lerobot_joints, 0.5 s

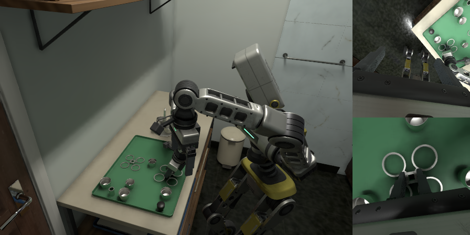R joints 95 29 -112 113 -112 84 130, 428 -136 26, 29 -26 -92, -66 -75 0, 25. L joints 142 14 -134 52 -36 104 -155, 495 176 402, 0 0 -100, 0 -100 0, 110. Torso joints 387. Base. Camera 706 674 869, -30 -80 -52, -94 33 5
{"right_j1.pos": 95.5, "right_j2.pos": 28.8, "right_j3.pos": -112.5, "right_j4.pos": 113.3, "right_j5.pos": -112.0, "right_j6.pos": 83.9, "right_j7.pos": 129.9, "right_grip.pos": 22, "left_j1.pos": 142.3, "left_j2.pos": 14.0, "left_j3.pos": -133.7, "left_j4.pos": 52.0, "left_j5.pos": -36.4, "left_j6.pos": 104.4, "left_j7.pos": -155.4, "left_grip.pos": 100, "t1.pos": 386.9, "forward.pos": 0.0, "left.pos": 0.0, "turn_left.pos": 0.0}

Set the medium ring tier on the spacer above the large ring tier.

{"right_j1.pos": 106.6, "right_j2.pos": 41.7, "right_j3.pos": -107.7, "right_j4.pos": 122.7, "right_j5.pos": -103.1, "right_j6.pos": 89.1, "right_j7.pos": 120.6, "right_grip.pos": 13, "left_j1.pos": 142.3, "left_j2.pos": 14.0, "left_j3.pos": -133.7, "left_j4.pos": 52.0, "left_j5.pos": -36.4, "left_j6.pos": 104.4, "left_j7.pos": -155.3, "left_grip.pos": 100, "t1.pos": 386.8, "forward.pos": 0.0, "left.pos": 0.0, "turn_left.pos": 0.0}
